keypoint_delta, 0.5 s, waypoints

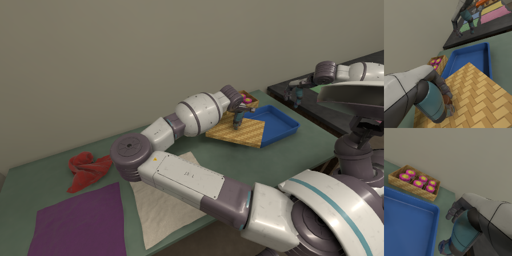R 554 611 922, 0 100 1, -17 -1 98, 61, tips 21 17 154, 30 98 155, 5 98 155. L 204 627 748, 0 100 -1, -43 -1 -90, 14, tips 22 -37 152, 30 -72 154, 5 -73 154. Base. Camera 773, -4 65 76, 100 5 0

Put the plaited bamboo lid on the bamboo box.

R500500500499501504501501495t500500500m500500500 L505498561511500513488500490t499487496i500509497m501506498 B500500500
